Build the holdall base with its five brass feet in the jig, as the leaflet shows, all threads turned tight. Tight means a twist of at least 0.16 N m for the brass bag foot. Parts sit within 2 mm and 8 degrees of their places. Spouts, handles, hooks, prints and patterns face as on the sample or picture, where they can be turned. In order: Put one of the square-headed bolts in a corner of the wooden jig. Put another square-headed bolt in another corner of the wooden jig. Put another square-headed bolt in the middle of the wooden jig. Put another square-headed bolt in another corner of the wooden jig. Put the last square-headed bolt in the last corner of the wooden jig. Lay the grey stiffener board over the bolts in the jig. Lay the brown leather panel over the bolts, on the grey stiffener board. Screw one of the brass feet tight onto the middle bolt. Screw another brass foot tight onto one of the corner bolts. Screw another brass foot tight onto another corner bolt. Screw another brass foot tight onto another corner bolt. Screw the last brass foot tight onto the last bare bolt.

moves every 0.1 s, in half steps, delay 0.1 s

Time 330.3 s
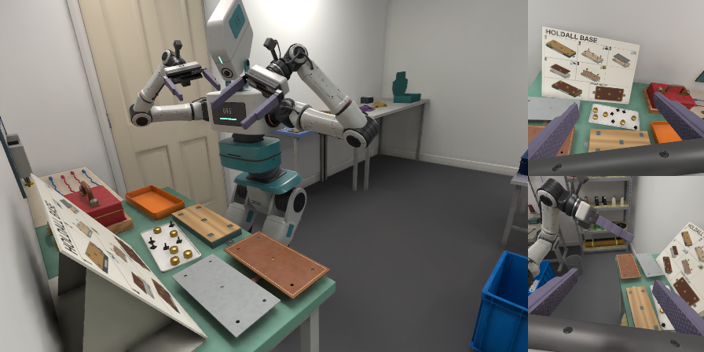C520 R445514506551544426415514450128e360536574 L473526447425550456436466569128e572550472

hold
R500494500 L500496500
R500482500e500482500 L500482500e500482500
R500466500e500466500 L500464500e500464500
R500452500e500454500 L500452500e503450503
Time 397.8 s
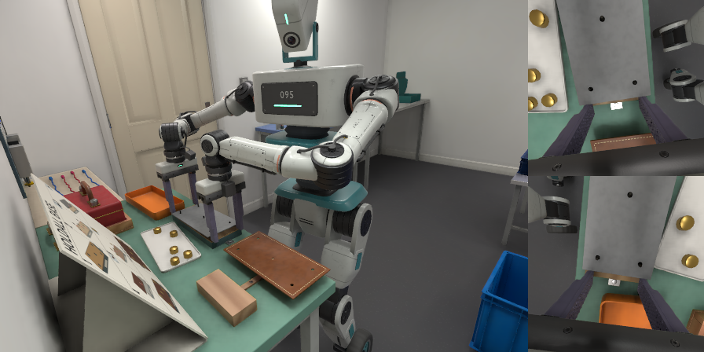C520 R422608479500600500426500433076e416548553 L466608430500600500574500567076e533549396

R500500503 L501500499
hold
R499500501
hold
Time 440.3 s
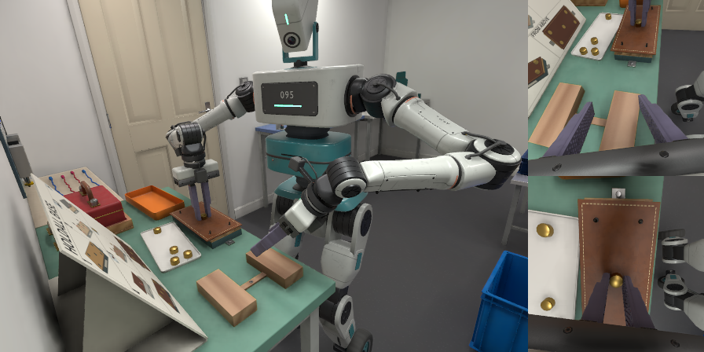C520 R444606454500600500583500556023e415555522 L493596398438571535550500587076e608551388

R500502500499476501508
R499500499500438500500
R499500499500400500500
R499500499500384500500
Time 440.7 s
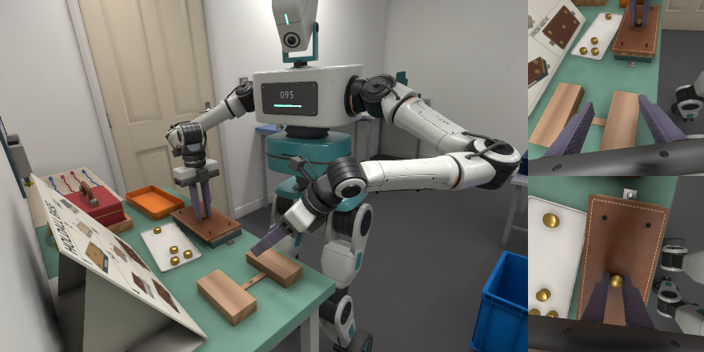C520 R445606454500600500568500573023e415554522 L493596398438571535550500587076e608551388

R501500501500380500500
R500500500500380500500
R500500500499380501500
R500500500499380501500
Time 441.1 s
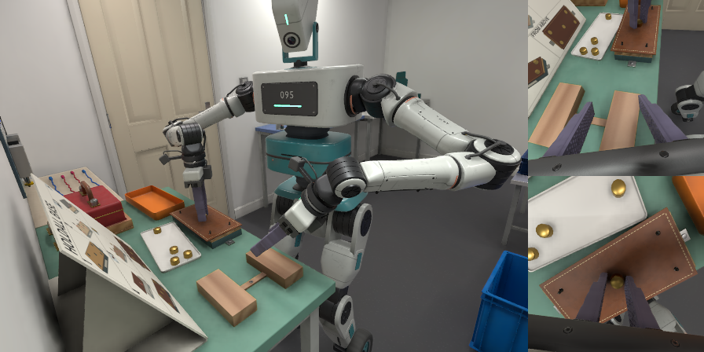C520 R444606454500600500486500599031e413550522 L493596398438571535550500587076e608551388

R500500500500380500500
R500500500500380500500
R500500500500380500500e493478499
R500498500500380500500
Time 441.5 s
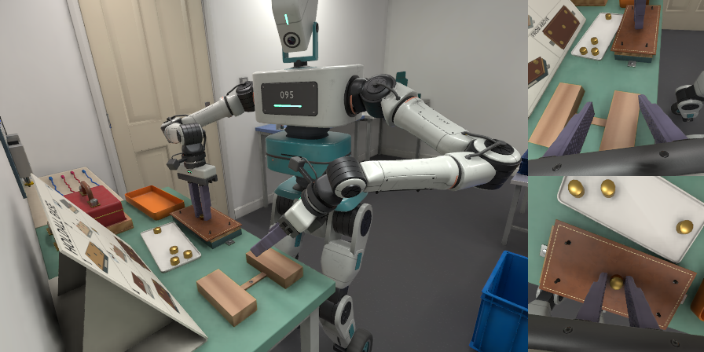C520 R444606454500600500414500551031e412547522 L493596398438571535550500587076e608551388

R500498500500380500500
R500500500500380500500
R500500500500380500500
R500500500500380500500
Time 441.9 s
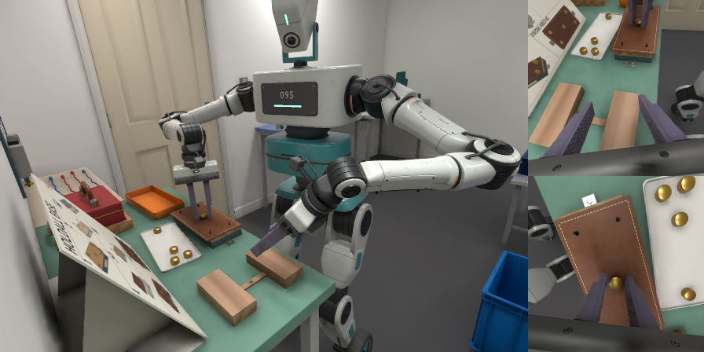C520 R444606454500600500407500464031e411543521 L493596398438571535550500587076e608551388

R500500500501380501500
R500500500501380501500
R500500500500380500500
R500500500500380500500
